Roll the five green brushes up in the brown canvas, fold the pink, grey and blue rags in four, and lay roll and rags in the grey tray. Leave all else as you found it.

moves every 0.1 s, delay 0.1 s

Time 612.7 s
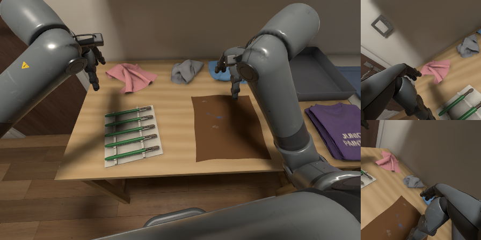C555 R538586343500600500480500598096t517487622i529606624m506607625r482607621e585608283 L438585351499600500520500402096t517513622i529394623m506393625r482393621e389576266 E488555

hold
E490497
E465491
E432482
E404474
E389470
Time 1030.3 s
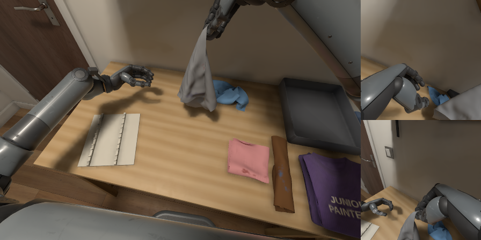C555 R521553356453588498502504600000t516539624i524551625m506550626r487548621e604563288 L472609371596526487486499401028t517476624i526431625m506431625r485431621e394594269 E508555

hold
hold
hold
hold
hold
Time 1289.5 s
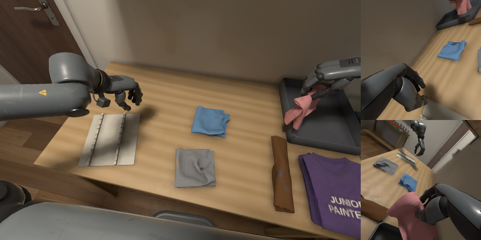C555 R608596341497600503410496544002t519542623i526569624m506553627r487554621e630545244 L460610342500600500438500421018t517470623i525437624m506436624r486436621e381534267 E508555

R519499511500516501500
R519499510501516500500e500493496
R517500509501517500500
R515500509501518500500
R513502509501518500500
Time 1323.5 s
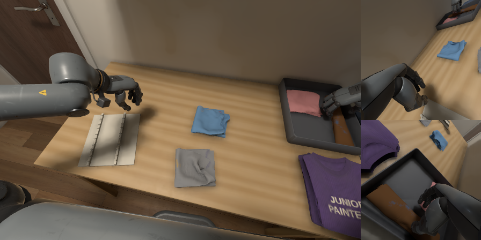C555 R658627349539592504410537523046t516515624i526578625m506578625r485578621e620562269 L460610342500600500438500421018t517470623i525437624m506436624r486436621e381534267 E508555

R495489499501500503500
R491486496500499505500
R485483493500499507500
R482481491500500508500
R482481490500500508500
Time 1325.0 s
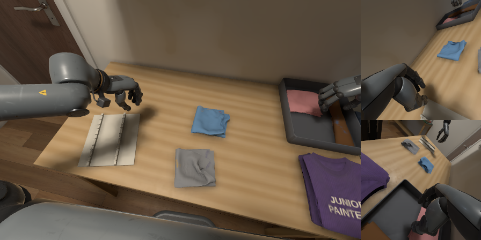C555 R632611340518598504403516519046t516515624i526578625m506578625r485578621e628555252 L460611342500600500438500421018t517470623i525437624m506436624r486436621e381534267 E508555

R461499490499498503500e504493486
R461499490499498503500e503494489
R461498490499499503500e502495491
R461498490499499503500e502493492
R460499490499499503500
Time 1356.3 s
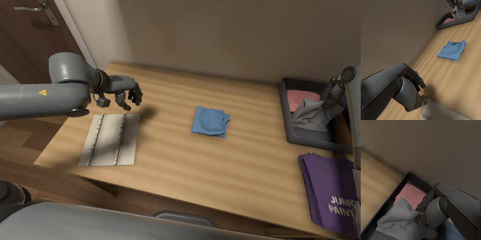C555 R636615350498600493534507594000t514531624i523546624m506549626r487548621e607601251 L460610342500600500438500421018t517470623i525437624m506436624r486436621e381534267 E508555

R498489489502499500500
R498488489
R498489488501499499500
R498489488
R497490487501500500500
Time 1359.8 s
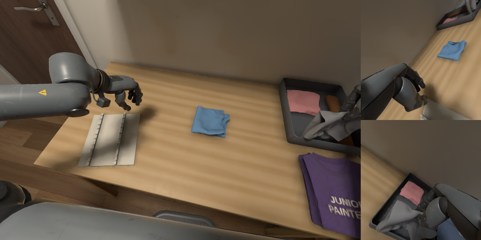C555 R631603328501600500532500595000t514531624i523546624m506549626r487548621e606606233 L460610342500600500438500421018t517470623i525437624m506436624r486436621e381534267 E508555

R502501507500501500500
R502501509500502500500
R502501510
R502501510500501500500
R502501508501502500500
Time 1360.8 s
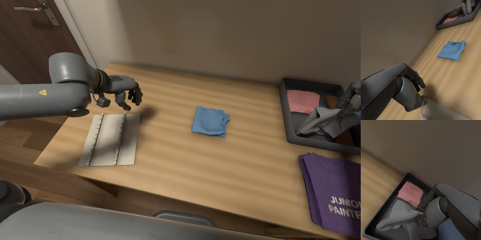C555 R632606333500600500536500593000t514531624i523546624m506549626r487548621e606606236 L460610342500600500438500421018t517470623i525437624m506436624r486436621e381534267 E508555

R499503494
R499502494
R499502494
R498502494
R498503495
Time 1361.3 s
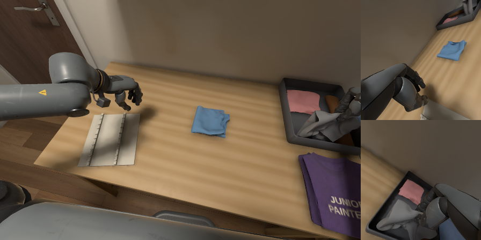C555 R631608330500600500536500593000t514531624i523546624m506549626r487548621e605607233 L460610342500600500438500421018t517470623i525437624m506436624r486436621e381534267 E508555

R500504498
R501506501
R500508502
R500508503
R501508504
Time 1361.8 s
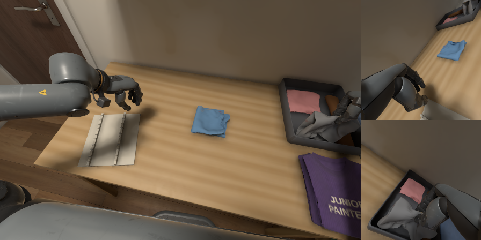C555 R631611330500600500536500593000t514531624i523546624m506549626r487548621e604608232 L460610342500600500438500421018t517470623i525437624m506436624r486436621e381534267 E508555

R502509506
R502509507499500500500
R502509508
R502509508
R502509507
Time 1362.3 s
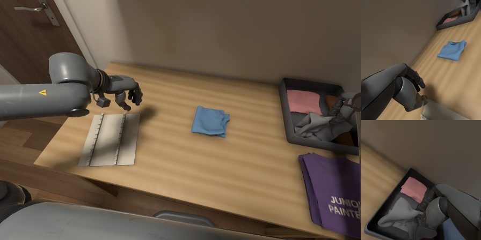C555 R632616333500600499536501593000t514531624i523546624m506549626r487548621e604608234 L460610342500600500438500421018t517470623i525437624m506436624r486436621e381534267 E508555

R501508507499500500500
R501508507
R502508507499500501500
R502507507
R502507507499500500500
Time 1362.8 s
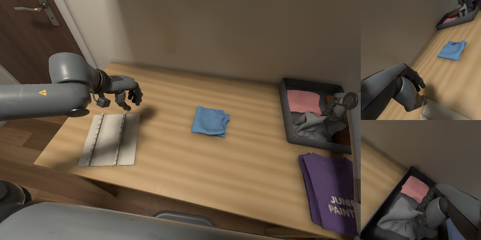C555 R633621337499600497536503593000t514531624i523546624m506549626r487548621e604608237 L460610342500600500438500421018t517470623i525437624m506436624r486436621e381534267 E508555

R501508506
R501508506499500500500
R502507506
R501504504
hold
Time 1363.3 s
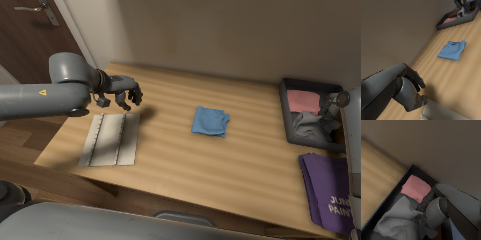C555 R634625341499600495536505593000t514531624i523546624m506549626r487548621e603608239 L460610342500600500438500421018t517470623i525437624m506436624r486436621e381534267 E508555

R500500500
hold
hold
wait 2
R501503503499500501500
R501506506498500501500
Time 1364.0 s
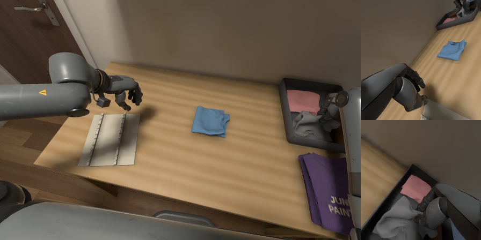C555 R634625341498600495536505593000t514531624i523546624m506549626r487548621e604607240 L460610342500600500438500421018t517470623i525437624m506436624r486436621e381534267 E508555

R501507507
R502508507498501500500
R502507507
R502507507499500501500
R501508507498500501500
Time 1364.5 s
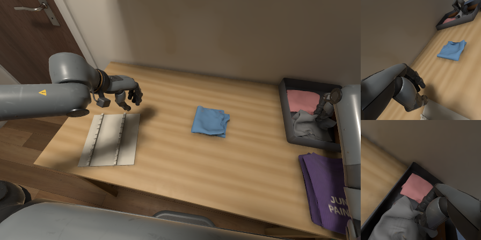C555 R635630345497600492537509593000t514531624i523546624m506549626r487548621e604606245 L460610342500600500438500421018t517470623i525437624m506436624r486436621e381534267 E508555

R501507507
R502506506499500500500
R501506504498499501500
R501506504
R501507504499500500500
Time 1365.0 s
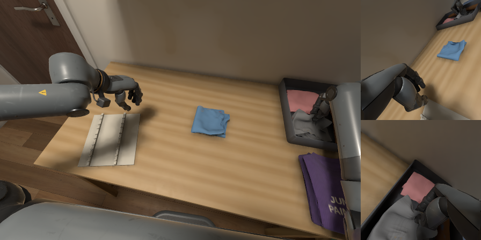C555 R636633348496599489536512593000t514531624i523546624m506549626r487548621e604605248 L460610342500600500438500421018t517470623i525437624m506436624r486436621e381534267 E508555

R501507503498501500500
R501506504
R501506504499500501500
R501506503499500501500
R500503502
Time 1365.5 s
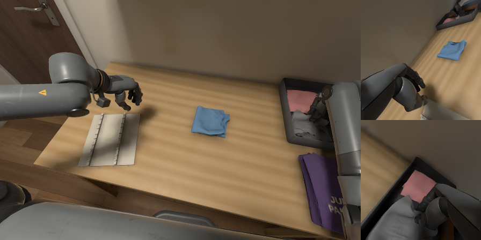C555 R636637350495599486536515592000t514531624i523546624m506549626r487548621e603604251 L460610342500600500438500421018t517470623i525437624m506436624r486436621e381534267 E508555

R500501501
hold
R500500500
R500500500499499500500
R501501502497497501500
R501501503495495501500
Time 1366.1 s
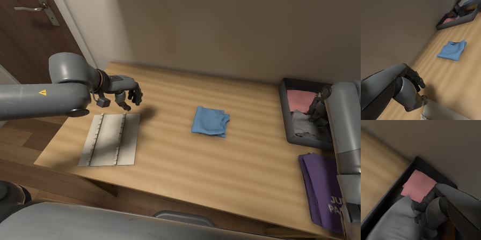C555 R636637351495599485535516592000t514531624i523546624m506549626r487548621e604604253 L460610342500600500438500421018t517470623i525437624m506436624r486436621e381534267 E508555

R501501503495494501500
R502501504495494501500
R502501503494494502500
R501500503494494502500
R501501504495495501500
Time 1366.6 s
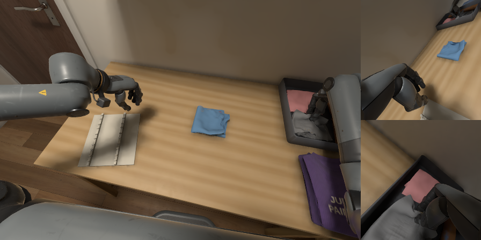C555 R637638352495596474524527593000t515531624i523546624m506549626r487548621e605599260 L460610342500600500438500421018t517470623i525437624m506436624r486436621e381534267 E508555

R501501504495495501500
R502501503494494501500
R501501503494494501500
R501501503495494501500
R501500503495494501500
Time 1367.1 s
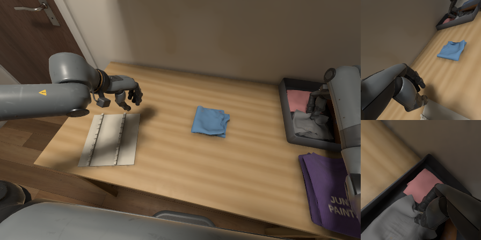C555 R637638354496593463513537592000t515531624i523546623m506549625r487548621e605593267 L460610342500600500438500421018t517470623i525437624m506436624r486436621e381534267 E508555

R501500502
R500500501
hold
hold
hold
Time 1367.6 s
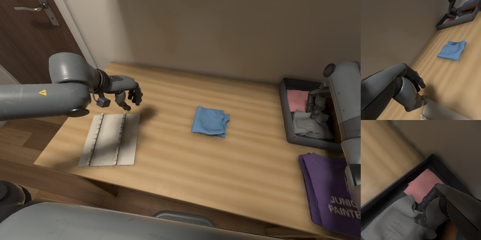C555 R638638354497591460509540591000t515531624i523546623m506549625r487548621e605591270 L460610342500600500438500421018t517470623i525437624m506436624r486436621e381534267 E508555

Rt504520494
R500499501t503514496i500499499m500500498r500505501
Rt502502499i501513502m500512499r499513501
R500499500t502493500i502521502m500517501r498518501
R501499500t502490500i502521501m500519500r498517500
R501498501m500513500
Rt500496500i501506499m500506499
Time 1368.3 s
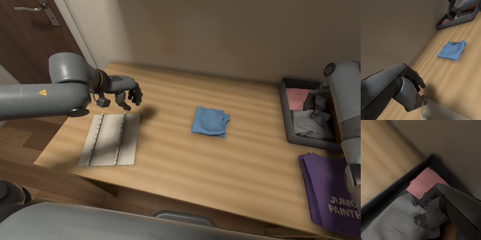C555 R638637354497591460509540591025t517525623i525566625m506567625r486567622e605591270 L460610342500600500438500421018t517470623i525437624m506436624r486436621e381534267 E508555

hold
R500499500
R500498501
R500497502t500501500
R501498502
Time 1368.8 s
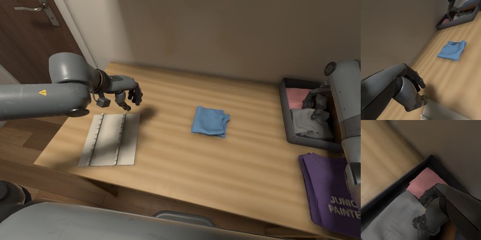C555 R638637355497591460509540591031t517523623i526570624m506570624r485570622e605590271 L460610342500600500438500421018t517470623i525437624m506436624r486436621e381534267 E508555

R501498502
R500498503501500500500
R500497503
R500497503
R501498502
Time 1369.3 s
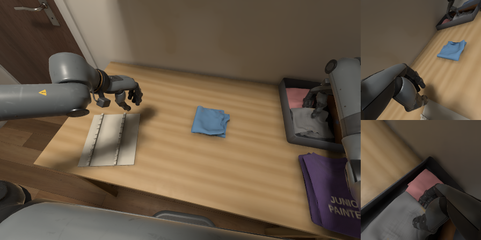C555 R638635356497592461509540591030t517524623i526570624m506570624r485570622e605589272 L460610342500600500438500421018t517470623i525437624m506436624r486436621e381534267 E508555

R501498503501500500500
R501495503502500500500
R500492503503500500500
R500491503504500500500
R501491504504500500500
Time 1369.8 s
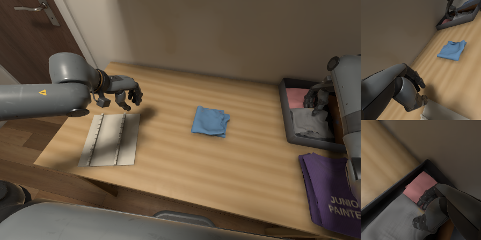C555 R638633358497593464509537593030t517524623i526570624m506570624r485570622e605589272 L460610342500600500438500421018t517470623i525437624m506436624r486436621e381534267 E508555

R501490504504500499500
R500490504504499499500
R498486500506498500500
R497480495508497500500
R496477492509496500500
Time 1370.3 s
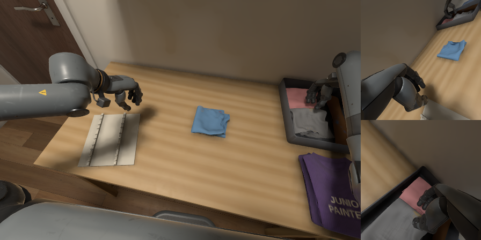C555 R638626359498596473507527596030t517524623i526570624m506570624r485570622e607591267 L460610341500600500438500421018t517470623i525437624m506436624r486436621e381534266 E508555

R496477492509495500500
R496478493509495500500
R496479494508496500500
R498487496505497500500
hold
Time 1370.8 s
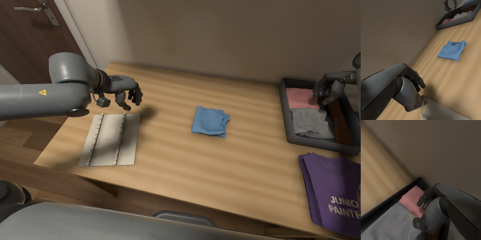C555 R636614356501599489499511599030t517524623i526570624m506570624r485570622e609595259 L460610342500600500438500421018t517470623i525437624m506436624r486436621e381534267 E508555

hold
hold
hold
R481498498501493500500t500497500i500503500m500503500r500504499
R462497496502486501500t500492500i501508500m500508500r499509499
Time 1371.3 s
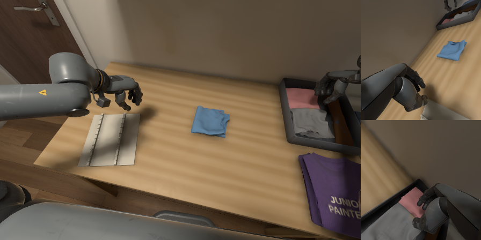C555 R635614356501599490497510599030t517524623i526570624m506570624r485570621e609596258 L460610342500600500438500421018t517470623i525437624m506436624r486436621e381534267 E508555

R455497494503484501500r499508500
R455496494503484501500
R456496495503483501500
R456498495502483501500
R456501496501484501500
